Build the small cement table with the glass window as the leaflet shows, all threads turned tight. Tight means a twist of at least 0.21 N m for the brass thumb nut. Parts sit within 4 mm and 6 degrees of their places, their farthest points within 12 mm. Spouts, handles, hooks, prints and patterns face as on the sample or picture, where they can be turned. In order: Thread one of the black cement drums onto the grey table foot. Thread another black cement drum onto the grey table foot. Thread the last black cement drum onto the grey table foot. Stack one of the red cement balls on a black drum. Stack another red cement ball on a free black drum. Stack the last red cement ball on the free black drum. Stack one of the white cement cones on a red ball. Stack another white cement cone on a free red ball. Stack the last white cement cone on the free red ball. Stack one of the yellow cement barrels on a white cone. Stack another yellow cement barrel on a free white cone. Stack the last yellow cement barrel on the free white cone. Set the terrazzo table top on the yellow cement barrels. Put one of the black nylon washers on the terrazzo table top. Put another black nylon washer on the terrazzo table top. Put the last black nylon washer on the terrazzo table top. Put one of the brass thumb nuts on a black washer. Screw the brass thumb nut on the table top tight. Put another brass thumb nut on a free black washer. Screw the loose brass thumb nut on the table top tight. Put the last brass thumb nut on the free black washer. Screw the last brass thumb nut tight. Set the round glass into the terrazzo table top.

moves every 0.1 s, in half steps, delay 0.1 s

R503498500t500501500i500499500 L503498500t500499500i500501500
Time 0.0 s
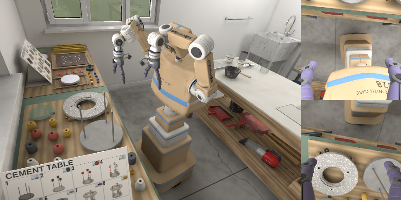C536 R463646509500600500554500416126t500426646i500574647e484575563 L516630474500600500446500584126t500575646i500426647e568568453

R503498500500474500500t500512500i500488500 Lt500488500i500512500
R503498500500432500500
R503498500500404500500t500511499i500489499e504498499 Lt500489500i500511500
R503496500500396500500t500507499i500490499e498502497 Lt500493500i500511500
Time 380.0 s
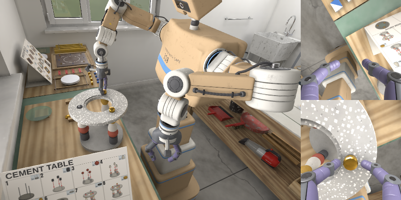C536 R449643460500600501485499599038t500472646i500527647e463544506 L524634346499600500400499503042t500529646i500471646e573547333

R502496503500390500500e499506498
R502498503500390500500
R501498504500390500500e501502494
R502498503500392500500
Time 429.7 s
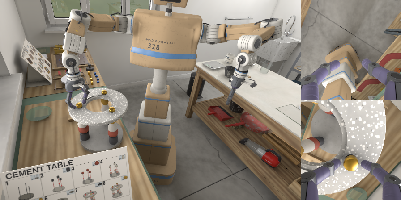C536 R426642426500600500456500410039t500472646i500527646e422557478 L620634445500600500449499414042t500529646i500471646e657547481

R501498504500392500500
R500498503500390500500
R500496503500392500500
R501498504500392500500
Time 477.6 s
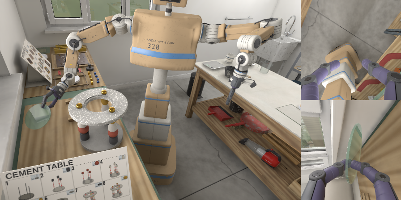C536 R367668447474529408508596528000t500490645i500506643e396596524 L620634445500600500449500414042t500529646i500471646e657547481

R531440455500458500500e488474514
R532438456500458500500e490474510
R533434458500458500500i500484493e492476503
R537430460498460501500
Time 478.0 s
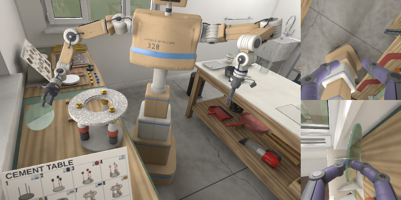C536 R375657437502530405499595530000t500490645i500506643e393590526 L620634445500600500449500414042t500529646i500471646e657547481

R539426461497460500500
R543428463499458498500
R543428468500458500500
R547428473500460500500
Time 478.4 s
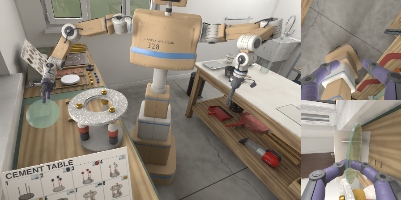C536 R383643429529529409491596528000t500490645i500506643e393585524 L620634445500600500449500414042t500529646i500471646e657547481

R549428476500460500500
R551430482498460501500
R554434485497460500500
R557436490499460498500
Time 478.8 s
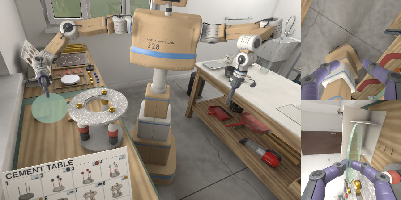C536 R394630424554530421483595524000t500490645i500506643e393582518 L620634445500600500449500414042t500529646i500471646e657547481

R562440496500460500500t500520488i500485494
R567444503500460500500
R571452512500460500500
R576458518499458498500
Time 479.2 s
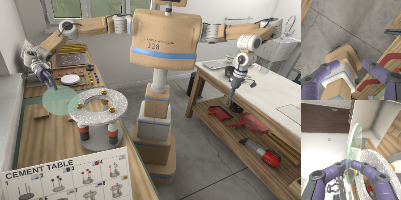C536 R407619423574530440477595519000t500491645i500506643e395579511 L620634445500600500449500414042t500529646i500471646e657547481

R583466525499458498500
R589476536499460498500
R592484544499464498500
R590492548500468500500
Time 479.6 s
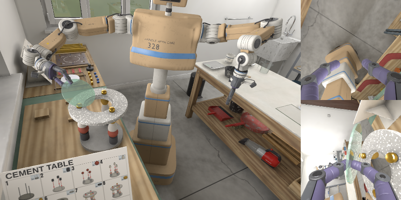C536 R426613431590530467472596510000t500491645i500506643e396575508 L620634445500600500449500414042t500529646i500471646e657547481

R578498544500476500500
R555500534499486498500
R531500522499494498500
R514498512
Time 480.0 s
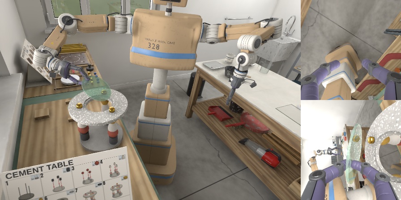C536 R438614437593530477471596507000t500491645i500506643e397570507 L620634445500600500449500414042t500529646i500471646e657547481

hold
hold
Ri500485495
hold
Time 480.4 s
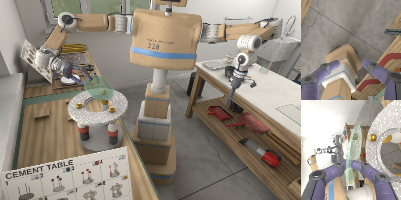C536 R438614438593530478471596507000t500491645i500506644e397569507 L620634445500600500449500414042t500529646i500471646e657547481

R505494506
R506494505
R506494505500498500500
hold
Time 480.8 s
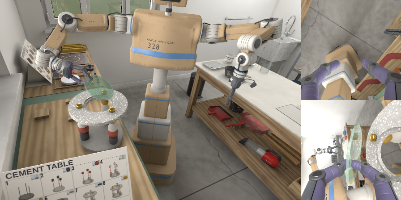C536 R439614438593530478471596507000t500491645i500507644e397569507 L620634445500600500449500414042t500529646i500471646e657547481

hold
R501510504
R500524507
R500538507
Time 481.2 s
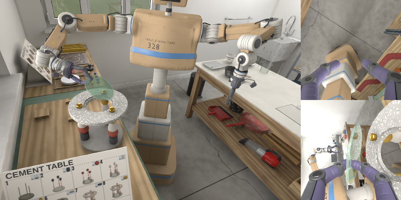C536 R438616438593530479471595507000t500491645i500507644e397571507 L620634445500600500449499414042t500529646i500471646e657547481

R499544508
R500540507
R502534506
R502526506
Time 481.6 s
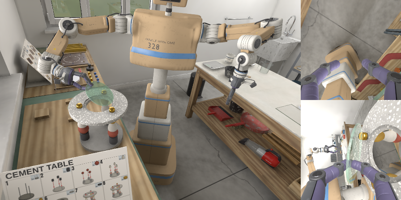C536 R438625439593530479471596506000t500491645i500507644e398577505 L620634445500600500449499414042t500529646i500471646e657547481

R499522506
R496516505500502503500
R492516506500502507500t500520488i500486495
R492512503502500513500
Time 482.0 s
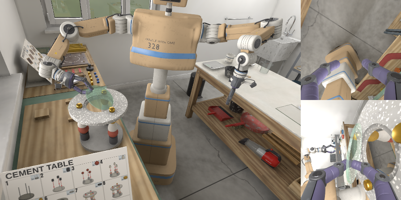C536 R437630439593531478470595507000t500491645i500507644e398580505 L620634445500600500449499414042t500529646i500471646e657547481

R491512502504500519500e498456497
R493512500504502522500i500484494e491440512
R496514508505500524500e491448514
R497516510507498527500i500482492e498460504
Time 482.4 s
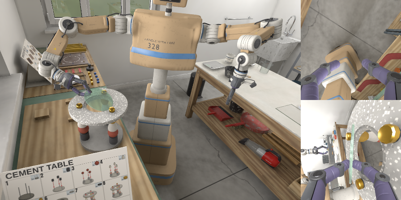C536 R435634439588543478458590509000t500493644i500509646e397570507 L620634445500600500449500414042t500529646i500471646e657547481

R498516507507500527500
R500518503507500527500t500516490i500480490
R502514503507500522500
R502510503505498516500
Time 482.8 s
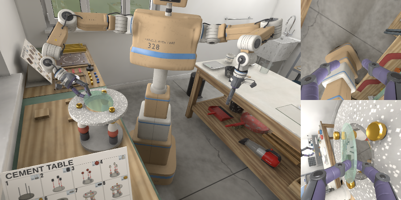C536 R434639440578559481442580513000t500495643i500510646e398564506 L620634445500600500449500414042t500529646i500471646e657547481

R502504503502500509500i500477489
hold
hold
Rt500513492i500476488
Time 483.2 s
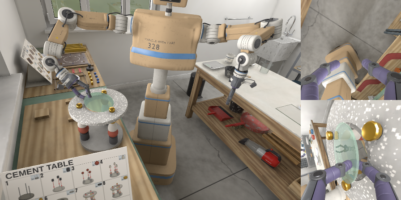C536 R434640440575564482438577514000t500495642i500511647e398563505 L620634445500600500449499414042t500529646i500471646e657547481

hold
hold
R500496503
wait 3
R504496502502500506500t500507497i500486494
R507496500503500510500t500501500i500498500
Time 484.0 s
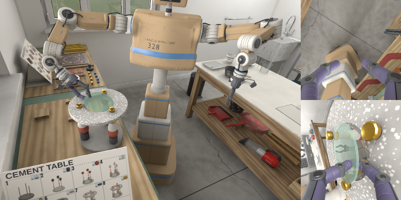C536 R434640440575564482438577515000t500495642i500511647e398563505 L620634445500600500449500414042t500529646i500471646e657547481

R510494500502498513500t500498500i500502500
R510494500502498513500t500496500i500503500
R510496500502500513500t500489501i500508499
R510496500503500510500t500481502i500516498
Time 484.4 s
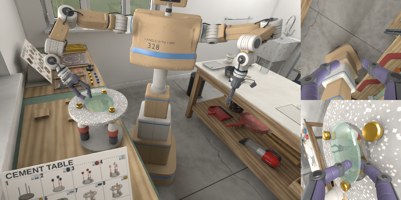C536 R435640439569571484431571516007t500492643i500516648e399559504 L620634445500600500449500414042t500529646i500471646e657547481

R510496500503500510500t500483503i500516498
R507498500502500513500i500513498e506494491
R507500500502500513500t500495501i500509498
R507500500504500512500i500507499
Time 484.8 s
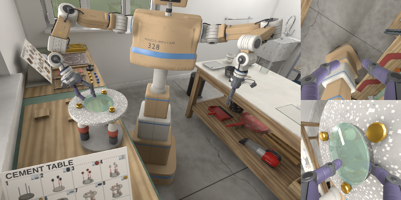C536 R437641439562577485425564517039t500474646i500529645e400558503 L620634445500600500449499414042t500529646i500471646e657547481

R507500500504500512500t500498500i500506500e508498487
R507500500502500513500i500504501
R508500501501500512500i500503502
R506500501503500510500i500502502
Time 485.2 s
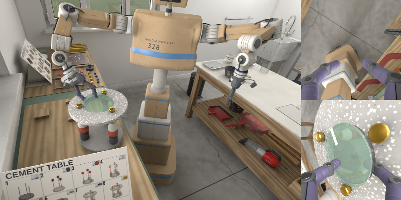C536 R438641438555583487420556518044t500472646i500532645e401556501 L620634445500600500449499414042t500529646i500471646e657547481

R501498502502500506500i500500502e502502493
R495498504i500499502e497508500
R489496506i500498501e497512500
R483494508i500498501
